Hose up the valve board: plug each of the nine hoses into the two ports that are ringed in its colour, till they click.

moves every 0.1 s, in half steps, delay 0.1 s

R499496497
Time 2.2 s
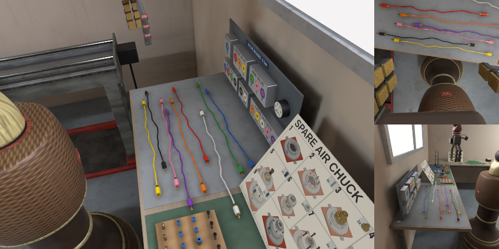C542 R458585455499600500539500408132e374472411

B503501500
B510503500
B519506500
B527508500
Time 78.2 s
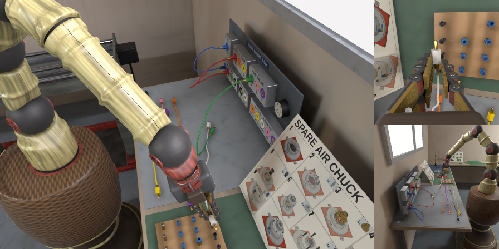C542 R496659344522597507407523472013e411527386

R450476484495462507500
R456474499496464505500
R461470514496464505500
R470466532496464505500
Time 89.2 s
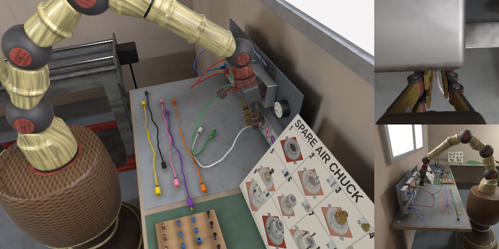C542 R544661430521598503520499402012e440540420

R529484502512500491500
R523486502511500493500
R515490501506500494500
R506494502503500497500
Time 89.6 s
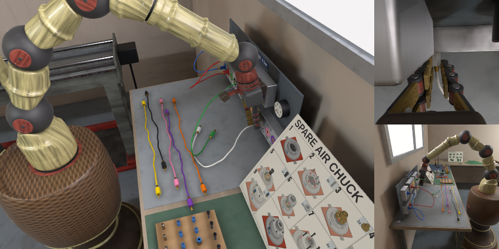C542 R545661429520598510521506402012e441541418

R497498501500500500500
R493502502
hold
R496500501
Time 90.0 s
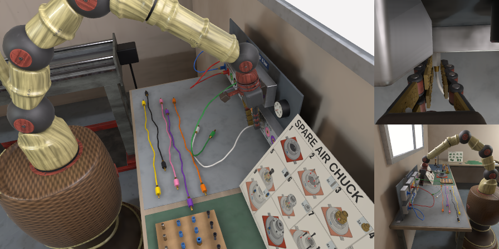C542 R545661429520597511520507402012e440540418

hold
hold
R496500501501500503514
hold
hold
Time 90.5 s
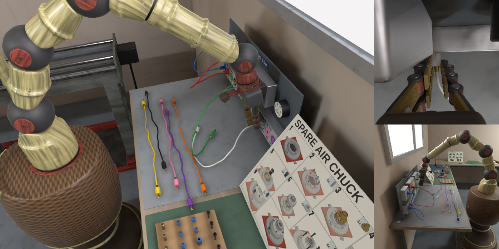C542 R545661429520597511520507402012e440540418

hold
hold
R497496501
hold
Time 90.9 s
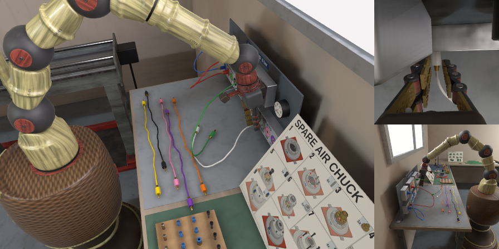C542 R545662429519598511520507402027e441540418

hold
R496488499
R494476498
R484462497500496500500
